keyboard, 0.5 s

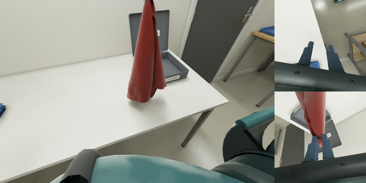R 30 53 435, 5 85 53, -100 0 10, 10. L -364 222 120, 0 100 -1, -17 -1 -99, 32. Base. Head -20 46. Camera 1372, 0 72 70, 100 0 0

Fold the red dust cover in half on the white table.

R> a58 r36 s5 i5 q14 x4
